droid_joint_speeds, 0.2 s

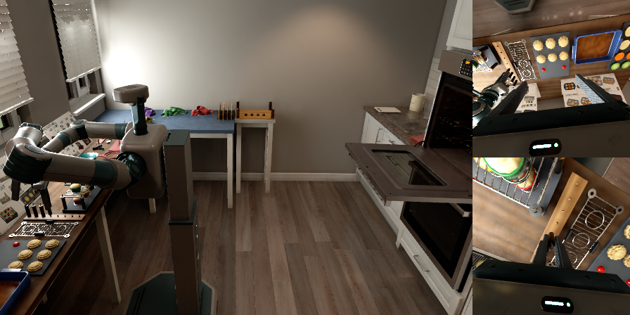R joints 89 18 -98 96 88 -81 61, 593 -24 77, -1 0 -100, -29 96 0, 17. L joints 146 55 -120 132 -74 77 -110, 479 272 356, 33 -1 -94, 1 100 -1, 126. Torso joints 747. Base. Camera -367 1487 1057, -1 -91 -42, -100 1 1

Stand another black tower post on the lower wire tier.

[0.30, 0.14, 0.10, 0.19, 0.28, -0.17, 0.02, 1.00, 0.00, 0.00, 0.00, 0.00, 0.00, 0.00, 0.00, 0.01, -0.002, 0.000, 0.000, 0.00]
